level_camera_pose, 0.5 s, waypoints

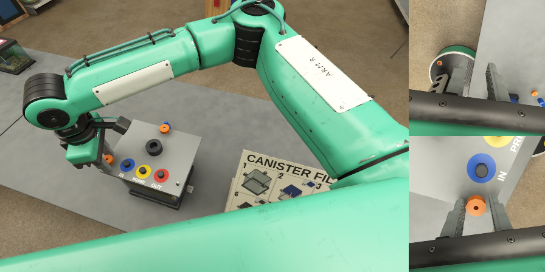R -244 437 222, 1 100 0, 19 0 -98, 35. L -557 318 172, 0 100 -1, 30 1 95, 28. Base. Camera 635, 0 83 56, 100 0 0
R439609305501600500519500402035 L361580293500600499530501595028 B500500500

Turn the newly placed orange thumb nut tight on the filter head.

R439609305501600500458500409018
